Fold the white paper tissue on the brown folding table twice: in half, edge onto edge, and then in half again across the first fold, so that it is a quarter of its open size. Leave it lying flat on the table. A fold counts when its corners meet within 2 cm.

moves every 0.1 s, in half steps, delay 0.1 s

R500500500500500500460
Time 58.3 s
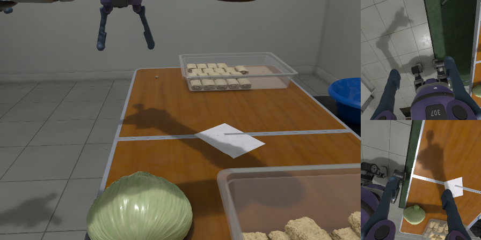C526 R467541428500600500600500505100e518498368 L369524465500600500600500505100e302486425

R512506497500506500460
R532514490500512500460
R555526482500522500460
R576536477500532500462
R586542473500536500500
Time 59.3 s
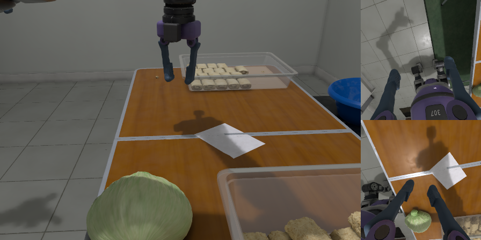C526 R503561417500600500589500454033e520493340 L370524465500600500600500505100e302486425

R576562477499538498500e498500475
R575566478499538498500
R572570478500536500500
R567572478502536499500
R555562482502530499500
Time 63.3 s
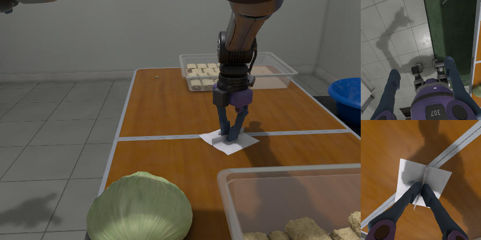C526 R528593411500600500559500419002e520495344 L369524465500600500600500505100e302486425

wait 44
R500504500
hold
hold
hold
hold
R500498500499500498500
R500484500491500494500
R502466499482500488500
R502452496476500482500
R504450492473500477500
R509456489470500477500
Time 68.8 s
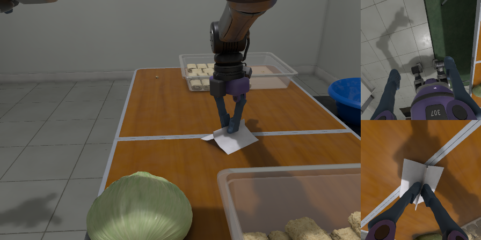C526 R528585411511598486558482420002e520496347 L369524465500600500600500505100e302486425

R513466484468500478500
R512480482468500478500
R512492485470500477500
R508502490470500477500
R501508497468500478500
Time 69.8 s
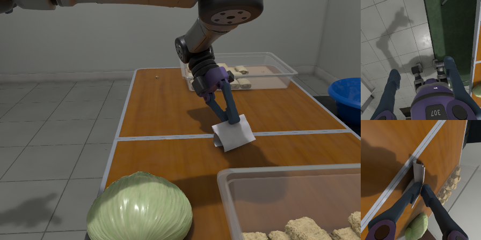C526 R528583411543569441540427444002e516507375 L370524465500600500600500505100e302486425

R475526534500500500500
R477522530
R483516521
R491508511
hold
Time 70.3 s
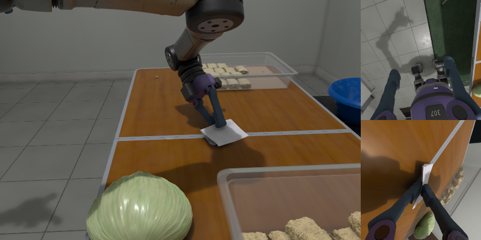C526 R523589418543568441540427445002e512511383 L369524465500600500600500505100e302486425

hold
R500494500500500500518
R499492503
R493492512505500504500
R488492518511500509500
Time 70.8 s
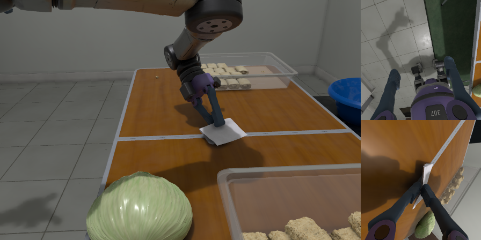C526 R522588419543569441540427444012e512511383 L369524465500600500600500505100e302486425

R483488521520500515500
R482482524524498518500
R488482518518486519500
R496484508507472517500
R499486503503466515500
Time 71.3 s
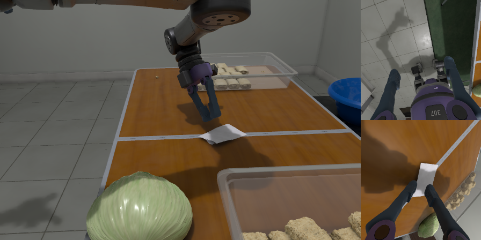C526 R518584424535583456555444438020e516506376 L369524465500600500600500505100e302486425

R501488502503466515500
R502488499503468515500
R503488498501468516500
R505490497501466516500
R505490494503466515500
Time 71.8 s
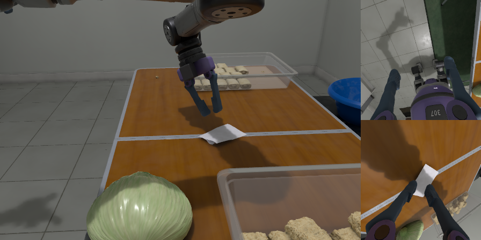C526 R519580424534589469579455459020e518503367 L370524465500600500600500505100e302486425

R505490494503466515500
R505492494502468513500
R506494491502468513500
R508494490503466515500
R506496491503466515500
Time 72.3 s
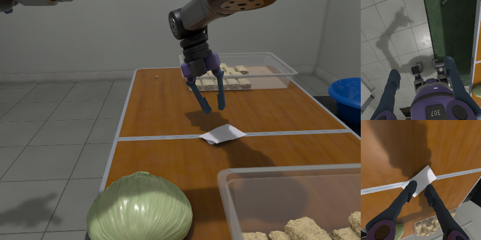C526 R520578422530594482594468486020e520499357 L370524465500600500600500505100e302486425

R506496491501468516500
R506496491501468516500
R508498490503466515500
R508498490503466515500
R507498488503466515500e502498467
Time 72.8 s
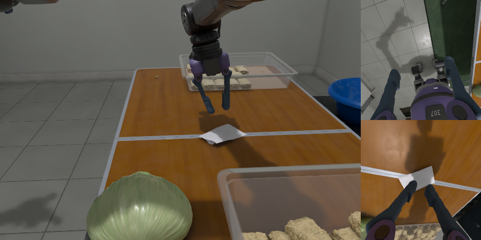C526 R522577420520598492597482517020e520495348 L369524465500600500600500505100e302486425

R505498489503466515500
R506500491503466515500
R508500490501468516500
R508500490501468516500
R506502491502470513500
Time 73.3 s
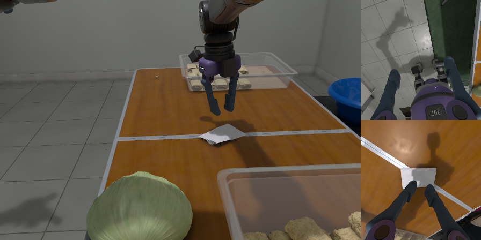C526 R524577417506600498589495546020e520494342 L369524465500600500600500505100e302486425

R504502492502476511500
R502502496502486506500
hold
hold
hold
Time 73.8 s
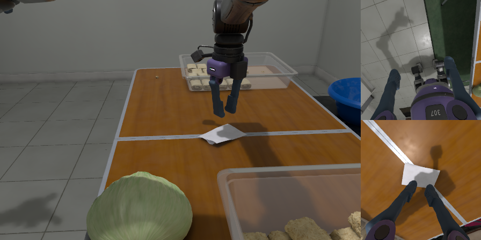C526 R525577415500600500581500559020e520494340 L370524465500600500600500505100e302486425

R492510506500500500514
R485522513
R486534515
R490542510
R493540507
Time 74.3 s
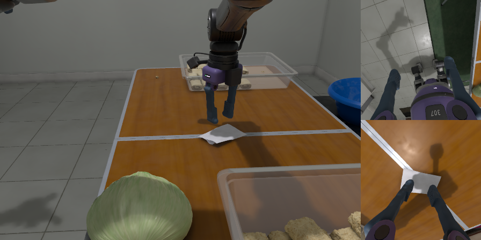C526 R522584418500600500581500559034e520495345 L370524465500600500600500505100e302486425

R498536504
R500528500
R500522500
R500516500
R500512500
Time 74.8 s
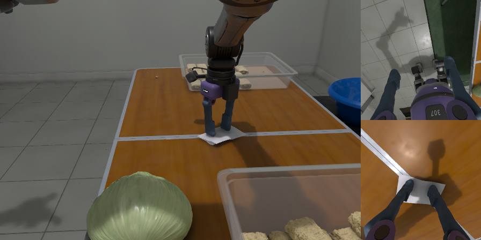C526 R522592419500600500581500559034e520497349 L369524465500600500600500505100e302486425

hold
hold
hold
R500506500500500500495
hold
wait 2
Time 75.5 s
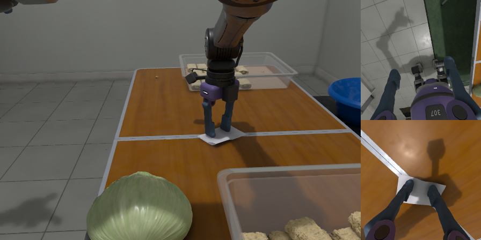C526 R522592419500600500581500559029e520497349 L369524465500600500600500505100e302486425

hold
hold
R502506499500500500490
R502506499500500500490
R500506500
hold
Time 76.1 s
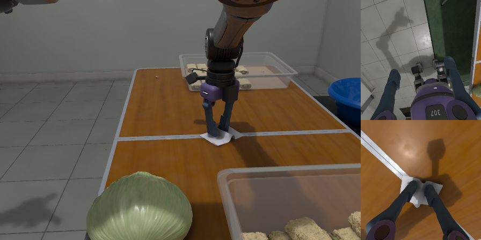C526 R522592419500600500581500559019e520497349 L369524465500600500600500505100e302486425

hold
hold
R502506499500500500490
R502506499500500500490
R500504500500500500495
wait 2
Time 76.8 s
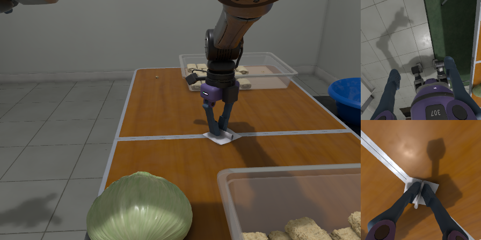C526 R522592419500600500581500559002e520497349 L369524465500600500600500505100e302486425

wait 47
R500504500
hold
hold
hold
R500500500501500497500
R500486500506500491500
R500472500513500484500
R504462502518500476500
